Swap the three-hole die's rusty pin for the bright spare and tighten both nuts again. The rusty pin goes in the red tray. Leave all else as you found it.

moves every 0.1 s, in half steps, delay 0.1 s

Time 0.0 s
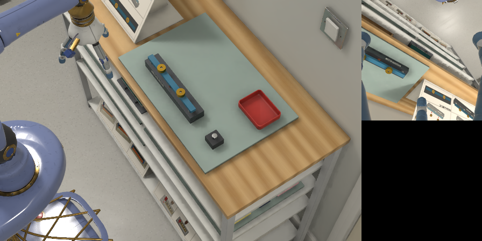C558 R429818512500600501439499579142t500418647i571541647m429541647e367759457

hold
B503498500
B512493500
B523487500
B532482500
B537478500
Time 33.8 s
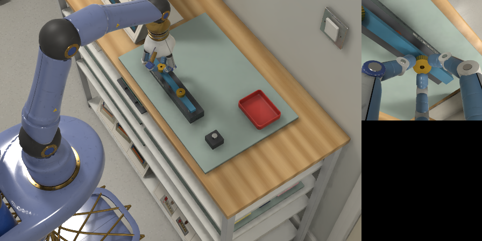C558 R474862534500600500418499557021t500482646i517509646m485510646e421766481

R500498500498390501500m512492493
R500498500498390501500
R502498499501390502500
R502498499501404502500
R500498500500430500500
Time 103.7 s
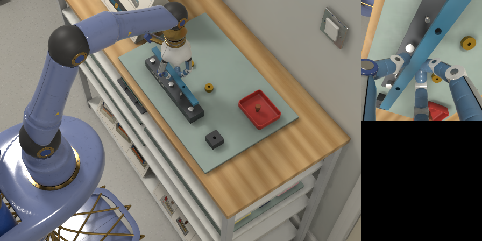C558 R486860526501600500584499554008t500474646i504502645m494502646e426767478

hold
R500498500
R500500500
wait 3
R497498499
R493500498
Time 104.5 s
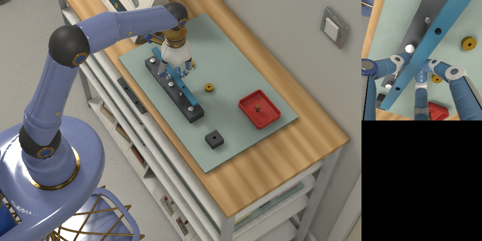C558 R486860526500600500584500554008t500474646i504502645m494502646e426767478

R490502497500498500500
R490502495500496500500
R492502495500496500500
R492502495
R495504498499498503500
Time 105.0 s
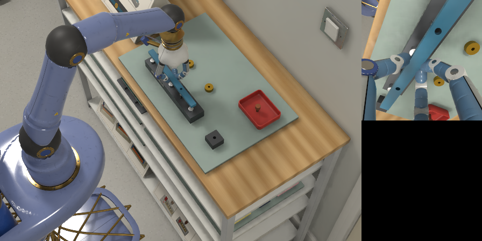C558 R483861524501600500583499556008t500474646i504502645m494502646e425767477

R497508499
R500510500500500500500
R500508500
R500508500
R500510500
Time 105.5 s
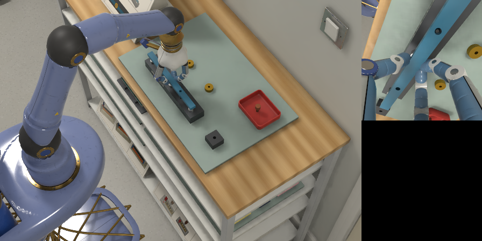C558 R483864525500600500583500556008t500474646i504502645m494502646e425767477

R499510498
R499508498
R500508500
R500508500
hold
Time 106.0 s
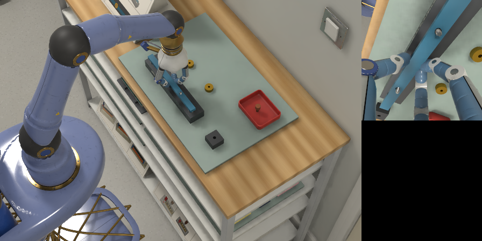C558 R483867524500600500583500556008t500474646i504502645m494502646e426768478

hold
hold
R500500500t500515494i482489487m518490487
Rt500503499i495497498m505498498
Rt500499500i501500500m499500500
Rt500499500i501500500m499501500
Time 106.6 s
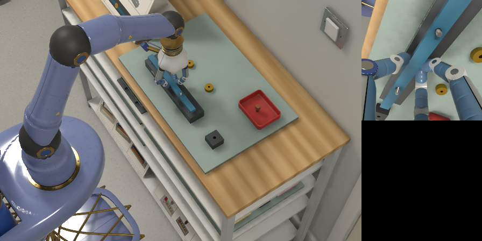C558 R483867524500600500583500556011t500473646i505503646m493503646e427768478

Rt500499500i502501499m499501499
Rt500498500i502501499m499501499
Rt500493500i509504500m492504500
Rt500489500i519510500m485509500
Rt500492501i519510501m485509501
Rt500497501i513507501
